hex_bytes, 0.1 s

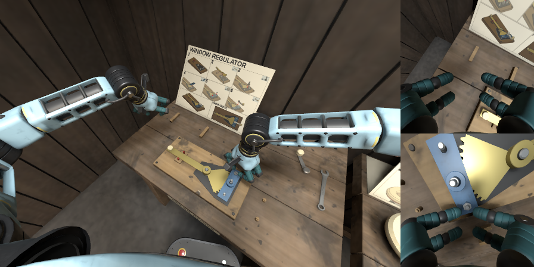R 143 516 250, 1 100 -1, -59 1 81, 15, tips 19 -16 109, 19 16 109, -19 16 109, -19 -16 109. L -179 424 468, 12 87 48, 99 -8 -11, 40, tips 19 28 112, 19 -28 112, -19 -28 112, -19 28 112. Base. Camera 1369, 0 77 63, 100 0 0

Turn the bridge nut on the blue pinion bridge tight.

8078127FF7F9807715DCD800800800800800800800800800800800800800800800800800800A42800800800800800800800800800800800800800800800
